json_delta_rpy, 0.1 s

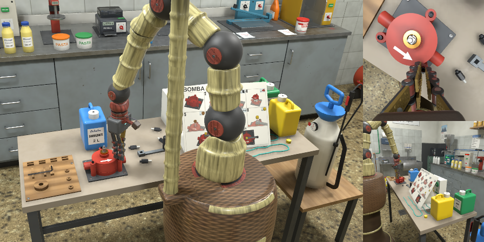R 384 266 85, 1 0 -100, 67 -74 1, 7. Base. Camera -930 528 1012, 81 -32 -50, -33 -94 6

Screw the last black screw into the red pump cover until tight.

{"arm": {"position": {"x": 0.2, "y": 0.6, "z": 0.0}, "rotation": {"roll": -0.1, "pitch": 0.0, "yaw": -12.3}, "grip": 0.00}}
